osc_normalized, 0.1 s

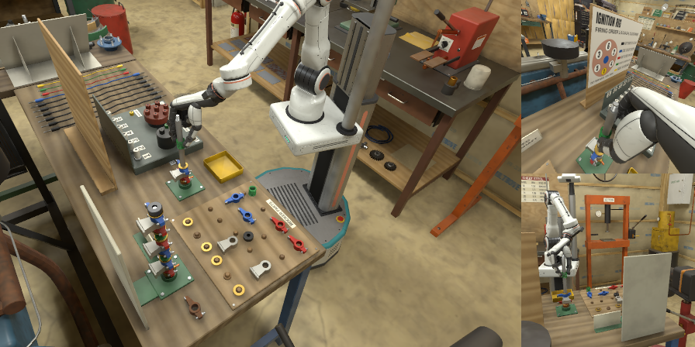R 631 185 219, 30 24 -92, 63 -77 0, 12, tips 22 43 176, 22 89 178, 9 64 90, -15 60 80, -31 59 72. Base. Camera 755 1105 983, -30 -64 -71, -93 35 8

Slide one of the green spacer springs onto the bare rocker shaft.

[-0.002, 0.002, -0.125, 0.000, 0.001, -0.045, 1.00, 0.000, 0.000, 0.000, 0.000, 0.000, 0.000, 0.000, 0.000, 0.000, 0.000, 0.000, 0.000, 0.000, 0.000, 0.000, 0.000, 0.000, 0.000]
